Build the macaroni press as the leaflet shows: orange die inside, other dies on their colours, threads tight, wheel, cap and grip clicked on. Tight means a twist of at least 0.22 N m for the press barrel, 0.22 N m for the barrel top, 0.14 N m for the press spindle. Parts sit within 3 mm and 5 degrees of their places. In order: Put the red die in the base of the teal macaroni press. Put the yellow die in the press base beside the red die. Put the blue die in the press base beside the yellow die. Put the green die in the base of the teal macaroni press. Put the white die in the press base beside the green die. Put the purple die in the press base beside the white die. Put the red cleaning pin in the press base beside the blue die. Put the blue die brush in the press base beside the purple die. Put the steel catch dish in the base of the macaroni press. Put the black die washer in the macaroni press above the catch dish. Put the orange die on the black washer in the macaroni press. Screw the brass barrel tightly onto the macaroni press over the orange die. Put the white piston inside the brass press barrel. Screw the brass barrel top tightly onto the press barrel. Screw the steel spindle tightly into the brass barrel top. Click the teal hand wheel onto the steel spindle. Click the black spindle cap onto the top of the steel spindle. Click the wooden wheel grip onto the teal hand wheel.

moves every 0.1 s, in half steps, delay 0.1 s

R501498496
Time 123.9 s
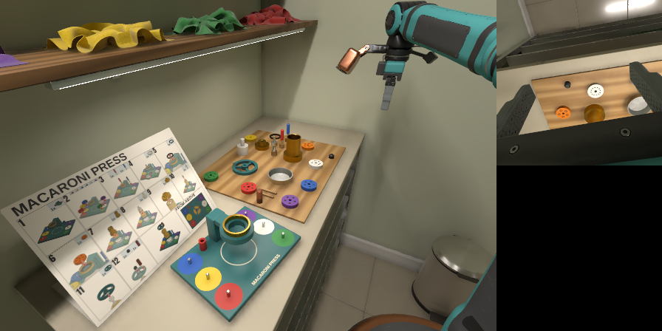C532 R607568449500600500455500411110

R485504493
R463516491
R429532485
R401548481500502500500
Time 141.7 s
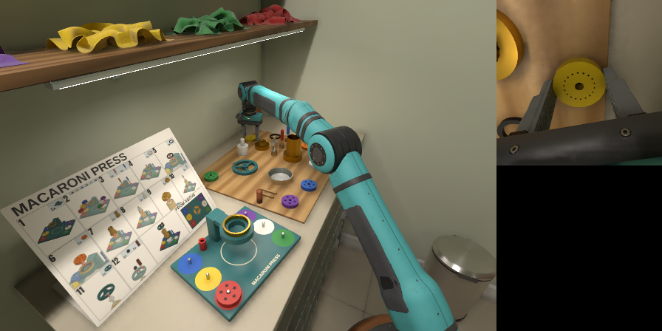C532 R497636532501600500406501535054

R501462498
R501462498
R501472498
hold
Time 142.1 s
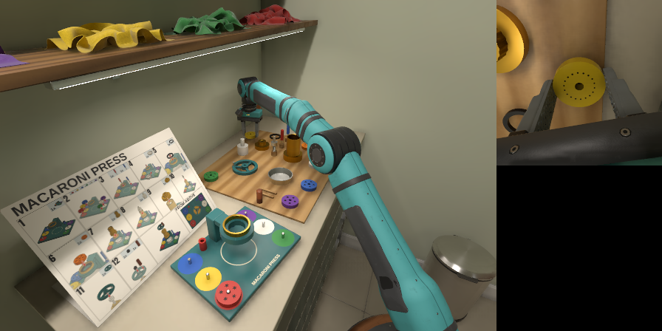C532 R497631533501600500406501535054

hold
hold
hold
R500472487
R499448475
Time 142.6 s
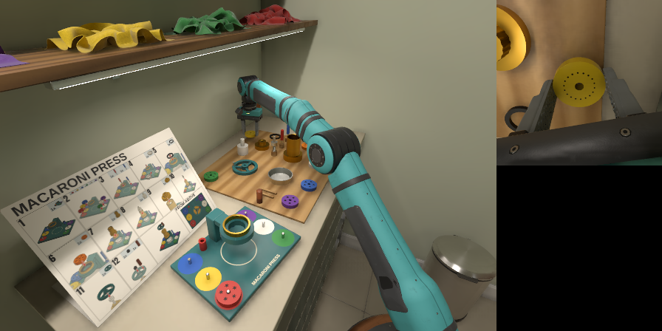C532 R497630532501600500406501535054

R493426446500498500500
R490420415
R486428389500496500500
R484436372500494500500
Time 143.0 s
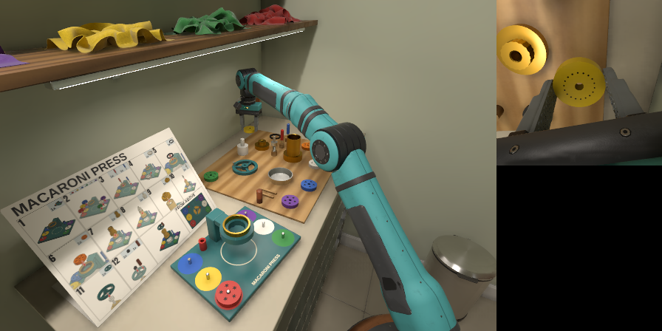C532 R496620524501600500406501534054

R485448364499492502500
R482458359499490502500
R483464357500490500500
R483468355500488500500
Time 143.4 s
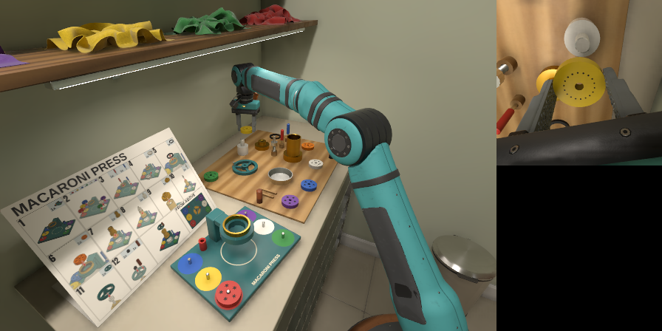C532 R493612500500600500404500529054

R481472354500486500500
R481476354500484500500
R481480354500482500500
R482482352500482500500
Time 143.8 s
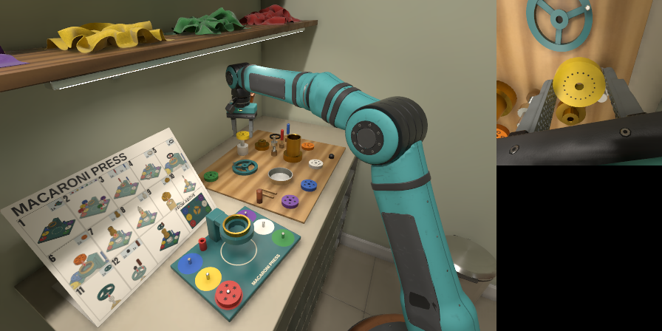C532 R490608480500600500402500522054

R484484353500480500500
R484484353499478502500
R481486354499476502500
R481488354498476501500
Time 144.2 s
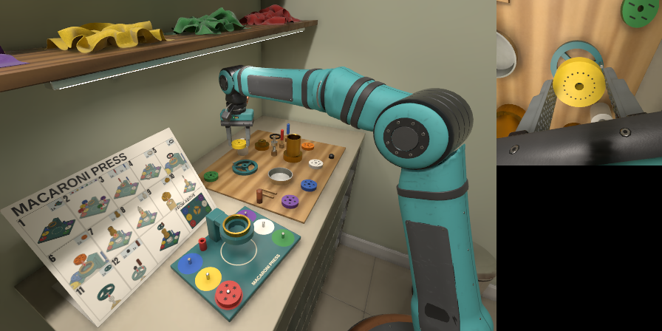C532 R487606453500600501400500509054

R482490352498474499500
R482490352498472499500
R482490352500470500500
R481492354500470500500
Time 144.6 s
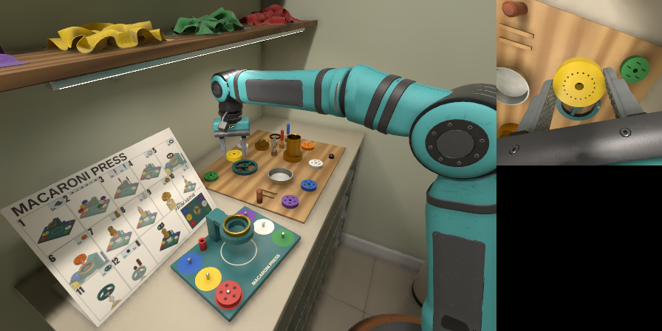C532 R484605433500600500400500496054

R481492354500468500500
R483492355498466499500
R482490352498464501500
R482490352498462501500
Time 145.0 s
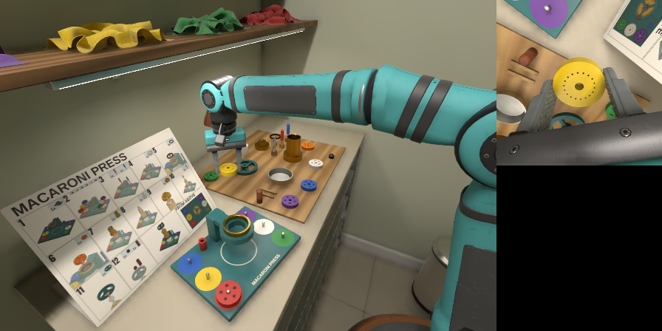C532 R480604407501600501403501475054

R482490352499460502500
R481492354500460500500
R481492354500458500500
R481494354498456499500
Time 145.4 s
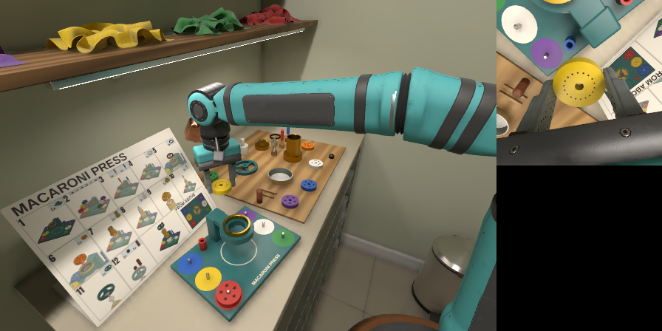C532 R477603383500600501411501454054

R483498355498456501500
R483506357498454501500
R483524363498454501500
R483548371498456499500
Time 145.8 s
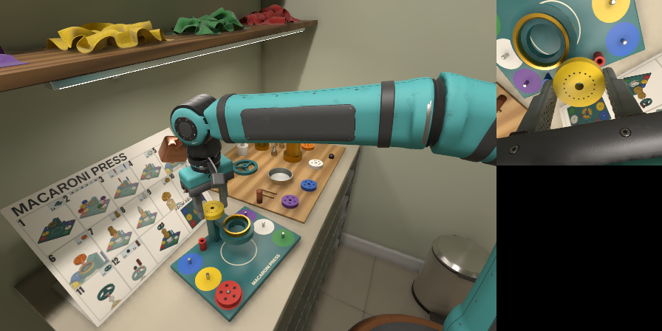C532 R474604360500600501426501433053

R486576389498462499500
R489598411498470501500
R493608441498478501500
R496606465
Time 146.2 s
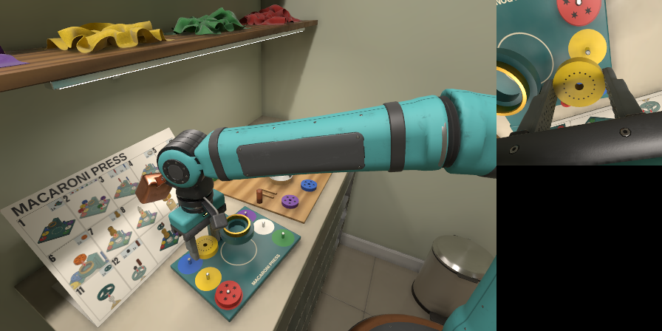C532 R472618344500600500440501420053

R498586485
R502566494
R502546499
R502538499
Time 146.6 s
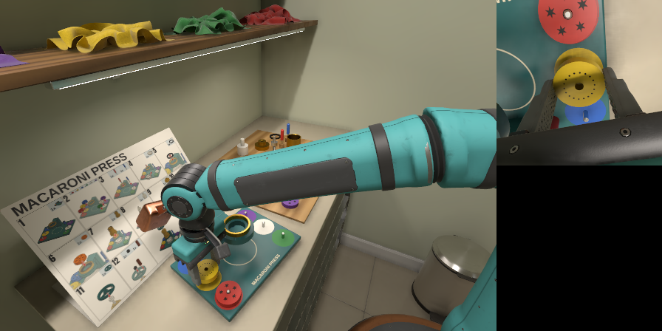C532 R471631342500600500442500419053

R502524501
hold
hold
hold
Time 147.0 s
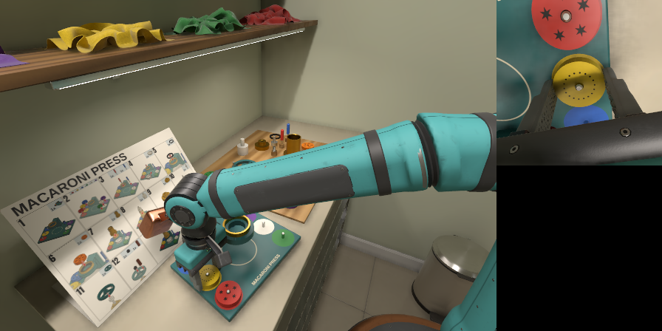C532 R471634342500600500442500419053

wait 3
R502498501
hold
R501500502
hold
R502498501
hold
hold
R502498501500498500513
hold
hold
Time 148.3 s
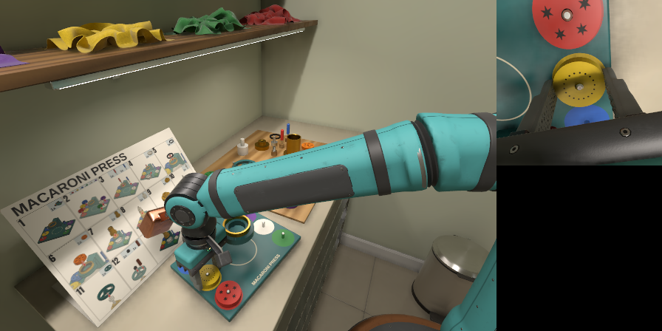C532 R471635343500600500442500418066

hold
R502484499
R502458499
R504424501
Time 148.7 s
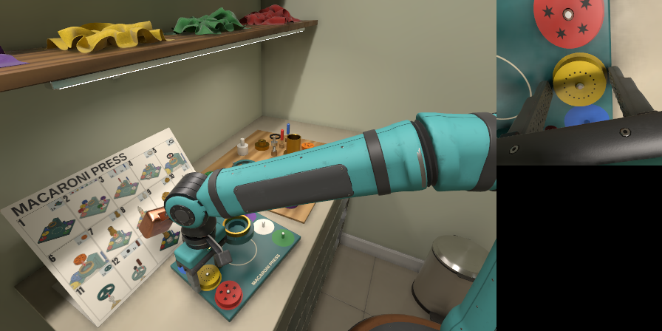C532 R471633343500600500443500418066

R506392506
R516374517500496500500
R529370530500492500500
R544384549500484500500
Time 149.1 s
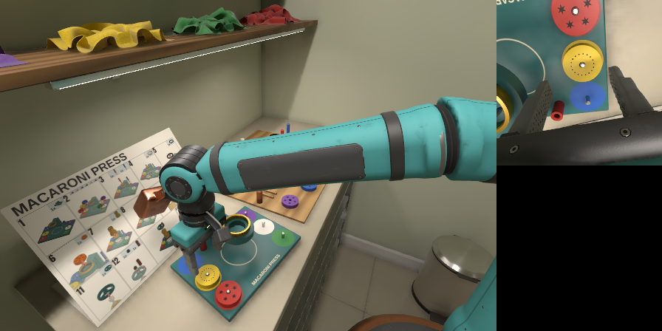C532 R473615345500600500444500417066

R561406569500478500500
R576434586500474500500
R587462598500470500500
R591486605502468501510
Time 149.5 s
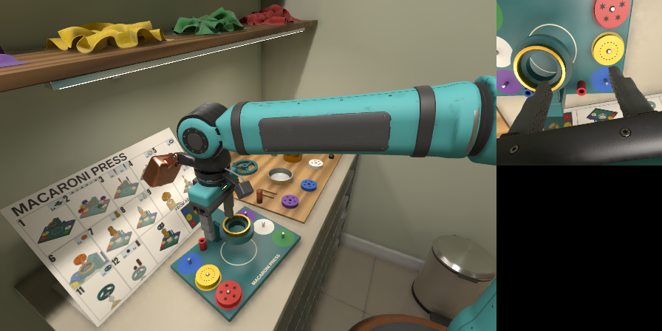C532 R482603355500600500454500411066

R593504608502468501500
R593518608502468499500
R593526606501468498500
R593528606501466498500
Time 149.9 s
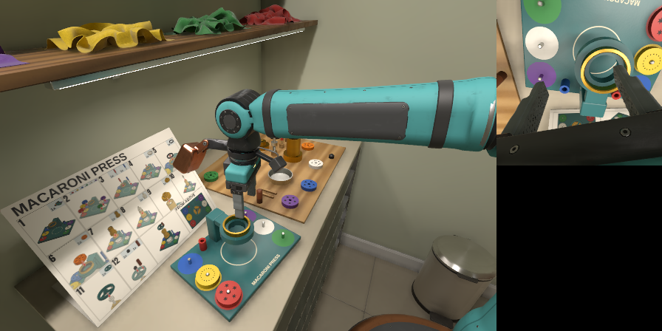C532 R498604374500600500473500404076

R593532606501466498500
R593532606502468501500
R593532606502468501500
R593532606502468501500
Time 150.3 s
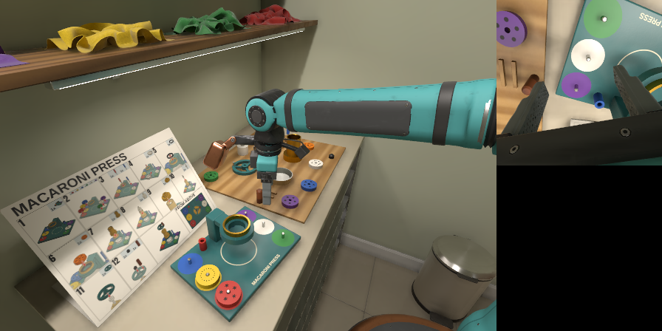C532 R513609391499600499491499400076

R593534606502468499500
R593536606502468499500
R591538605502468499500
R591540605502468499500
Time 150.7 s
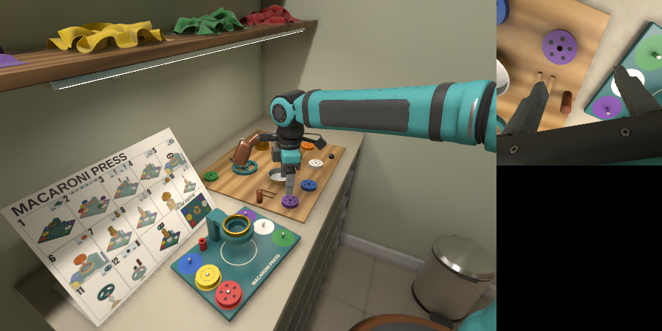C532 R528615408499600499509500400076

R590542603501468498500
R589546600501470498500
R584550594501470498500
R570550580502476499500
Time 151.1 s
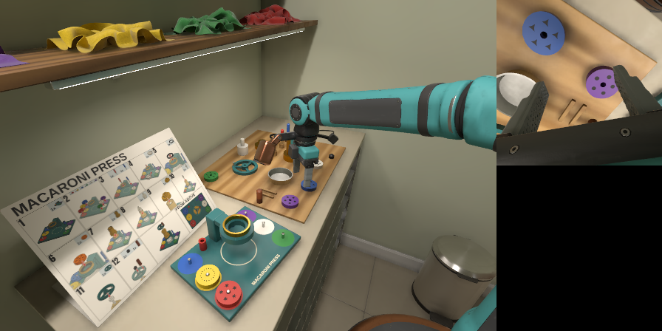C532 R542622425499600499526499403076

R552546557502482499500
R530536532
R514522515
hold
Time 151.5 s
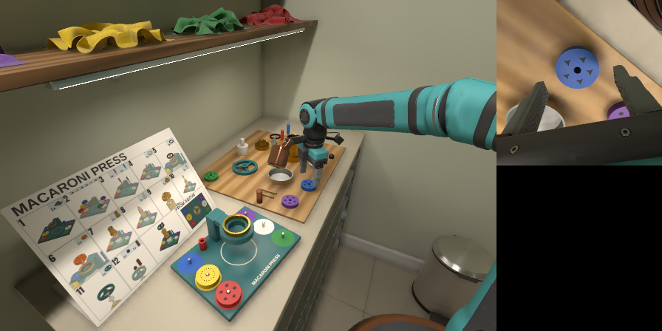C532 R548628432499600499534500406076

hold
hold
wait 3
R499498496
hold
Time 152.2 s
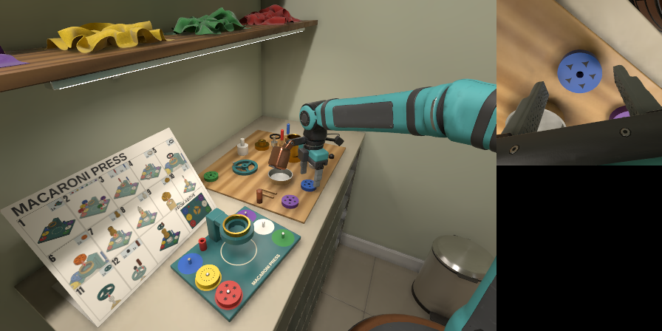C532 R549629433500600500534500406076

hold
hold
hold
R501514496
R501528496
